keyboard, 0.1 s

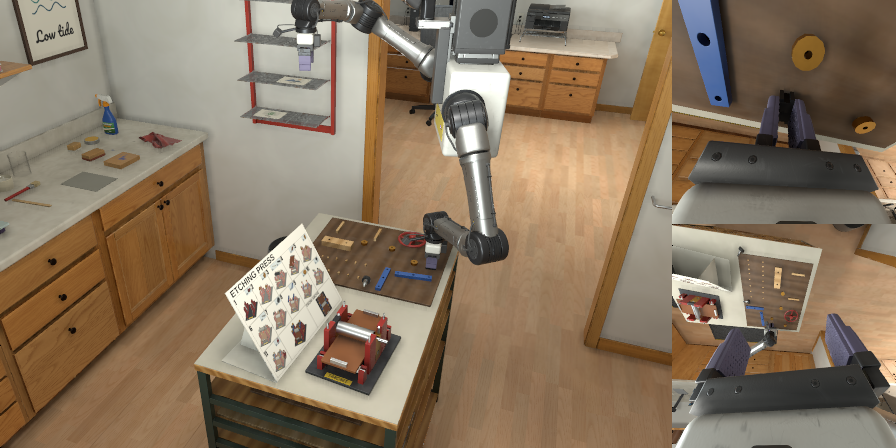R -95 496 1935, 0 100 0, 5 0 100, 94. L 361 1162 1716, 0 100 1, 22 -1 98, 15. Base. Camera 1195, 0 50 86, 100 -1 0

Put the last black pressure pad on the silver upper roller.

L> r12 s2 x15
